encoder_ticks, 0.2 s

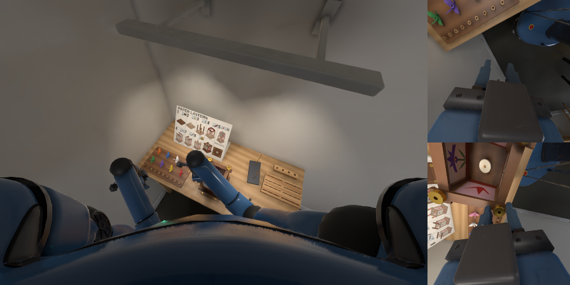R joints -47 8 101 0 -110 137, 355 75 210, 0 -1 -100, -100 1 0, 33. L joints 32 -10 123 0 -112 -92, 318 362 217, 0 0 -100, -87 -50 -1, 36. Torso joints 838. Base. Camera 100 0 964, 54 0 -84, 0 -100 0
1516,2143,3198,2045,801,3610,33,2407,1929,3447,2047,772,1003,36,838,0,0,2048

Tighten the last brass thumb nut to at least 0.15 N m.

1516,2143,3200,2044,800,3320,33,2407,1929,3447,2047,772,1003,36,838,0,0,2048
